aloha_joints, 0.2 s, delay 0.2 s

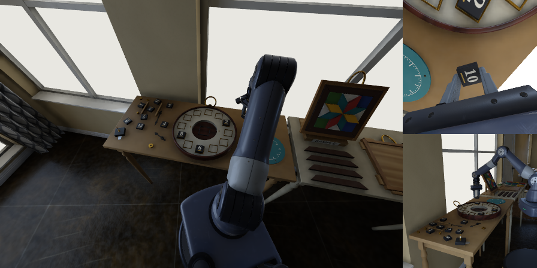R joints 35 57 65 0 58 38, 517 -316 70, -1 0 -100, 95 31 -1, 39. Torso joints 516. Base. Camera 10 130 734, 56 -18 -81, -30 -95 0
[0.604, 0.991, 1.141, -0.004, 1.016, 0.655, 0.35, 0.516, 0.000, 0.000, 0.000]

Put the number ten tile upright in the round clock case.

[0.404, 0.936, 1.221, 0.006, 0.991, 1.105, 0.00, 0.516, 0.000, 0.000, 0.000]
